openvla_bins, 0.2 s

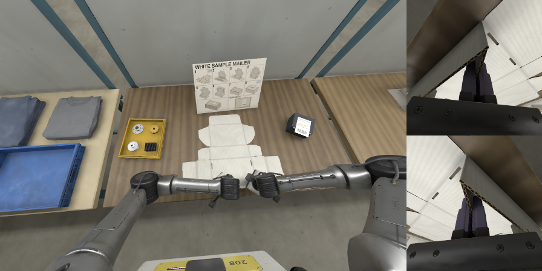R 242 226 688, -2 20 98, -53 83 -18, 2. L 98 235 684, -2 21 98, -65 -74 15, 2. Base. Head -4 66. Camera 784, 0 -41 -91

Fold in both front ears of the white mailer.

124 137 126 129 118 82 0 134 136 126 127 137 174 0 128 128 128 128 128
